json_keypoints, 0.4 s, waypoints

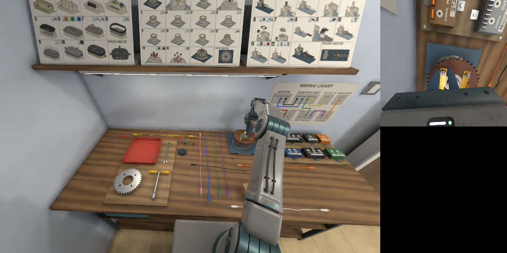R 723 -228 102, 0 -1 -100, -97 -22 1, 18. Base. Head 2 41. Camera 8 153 761, 75 3 -66, 4 -100 0
{"arm": {"points": [723.5, -226.9, 221.7, 741.5, -223.5, 101.6, 704.4, -232.0, 101.9]}, "base": [0.0, 0.0, 0.000], "head": [0.040, 0.719]}

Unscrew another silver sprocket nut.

{"arm": {"points": [723.4, -226.8, 221.9, 738.3, -238.0, 101.9, 707.4, -215.7, 102.0]}}
